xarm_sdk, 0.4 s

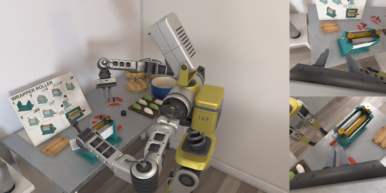R 488 -5 1063, -35 42 -84, 70 71 7, 13. L 417 350 1042, 57 -41 -71, -59 -81 0, 54. Base. Camera -200 998 1794, 36 -78 -51, -91 -41 -1
right.set_servo_cartesian([487.8, -4.7, 1062.8, 175.5, -32.8, 138.2])
right.set_gripper_position(100)
left.set_servo_cartesian([417.0, 349.7, 1041.8, -179.7, -44.9, -36.2])
left.set_gripper_position(421)
base.move(0.0, 0.0, 0.0)

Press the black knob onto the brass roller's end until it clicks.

right.set_servo_cartesian([489.3, -31.5, 1079.4, 173.9, -35.3, 122.0])
left.set_servo_cartesian([425.5, 258.5, 1071.5, -179.5, -44.9, -37.0])
base.move(0.0, 0.1, 0.0)
